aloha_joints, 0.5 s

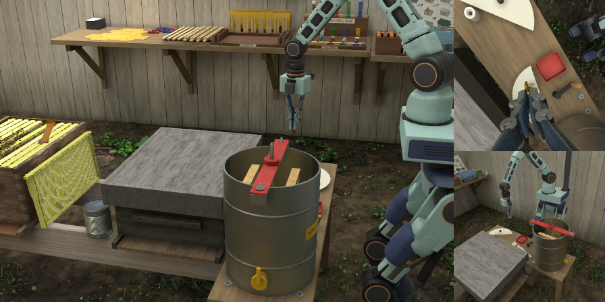R joints 32 34 13 110 -11 38 -83, 460 -167 328, 0 1 -100, -95 33 1, 3. Torso joints 374. Base. Camera 232 1605 1000, 24 -88 -40, -97 -25 -2
[0.564, 0.602, 0.233, 1.917, -0.199, 0.655, -1.449, 0.02, 0.374, 0.000, 0.000, 0.000]

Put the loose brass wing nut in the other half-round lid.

[0.617, 0.827, 0.078, 1.751, -0.091, 0.572, -1.186, 0.00, 0.374, 0.000, 0.000, 0.000]
